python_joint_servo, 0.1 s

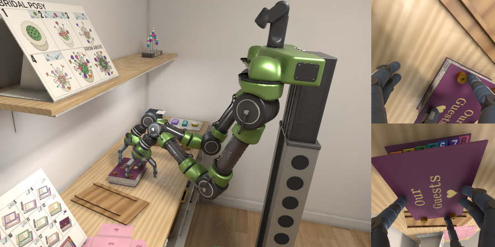R joints -10 20 93 11 -71 -159, 634 -46 64, -3 41 -91, -100 2 4, 92, tips 0 -55 146, 12 56 146, -12 53 147. L joints -28 14 105 -29 -91 -138, 542 38 62, 0 0 -100, 93 37 0, 114, tips 0 68 145, 12 -64 147, -12 -63 147. Torso joints 564. Base. Camera 155 1094 760, 17 -92 -36, -98 -20 6
right.servo_j([-0.172, 0.357, 1.629, 0.200, -1.247, -2.777])
right.gripper.move(0.092)
right.move_thumb(0.000, -0.055, 0.146)
right.move_index(0.012, 0.056, 0.146)
right.move_middle(-0.012, 0.053, 0.147)
left.servo_j([-0.489, 0.252, 1.829, -0.514, -1.584, -2.412])
left.gripper.move(0.114)
left.move_thumb(0.000, 0.068, 0.145)
left.move_index(0.012, -0.064, 0.147)
left.move_middle(-0.012, -0.063, 0.147)
torso.move(0.564)
base.move(0.000, 0.000, 0.000)

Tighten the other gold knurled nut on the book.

right.servo_j([-0.173, 0.356, 1.616, 0.200, -1.244, -2.775])
right.gripper.move(0.091)
right.move_thumb(0.000, -0.054, 0.146)
right.move_index(0.012, 0.054, 0.146)
left.servo_j([-0.488, 0.271, 1.807, -0.509, -1.577, -2.417])
left.gripper.move(0.112)
left.move_thumb(0.000, 0.066, 0.145)
left.move_middle(-0.012, -0.064, 0.147)
